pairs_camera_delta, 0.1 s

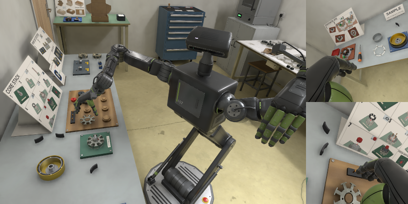R -354 55 1101, -7 83 55, -99 -13 6, 89, tips 15 -5 125, 22 99 126, 4 99 125, -13 100 122, -28 100 105. L 312 66 542, -7 82 56, 76 -32 57, 96, tips 15 12 123, 21 -106 124, 4 -106 125, -13 -107 122, -28 -104 102. Base. Camera 774, 7 -82 -56

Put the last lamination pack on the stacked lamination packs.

R: position x=-11 y=+15 z=+31 rotation rx=+0.8 ry=-2.2 rz=-1.1 grip=+1 thumb thumb_x=+0 thumb_y=+0 thumb_z=+0 middle middle_x=+0 middle_y=+0 middle_z=+0 ring ring_x=+0 ring_y=+0 ring_z=+0 little little_x=+0 little_y=+0 little_z=+0 | L: position x=+0 y=+0 z=+0 | base forward=+0 left=+0 turn_left=+0.0
